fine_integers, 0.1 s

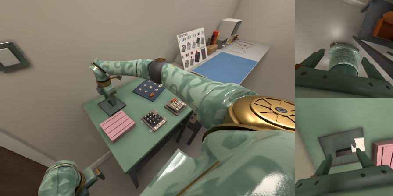R 617 -217 896, 0 0 -100, -100 -7 0, 70. L 341 73 781, 0 0 -100, 0 -100 0, 110. Base. Head -44 44. Camera 133 -57 1358, 52 -50 -70, -69 -72 0
61699,-21664,89562,23014,-21363,-27,6997,34078,7250,78120,-31414,0,10,11000,0,0,0,-7665,7686

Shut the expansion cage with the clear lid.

61745,-21672,87802,22918,-21462,-34,6297,34086,7246,78118,-31416,0,5,11000,-9,14,-1,-7647,7693
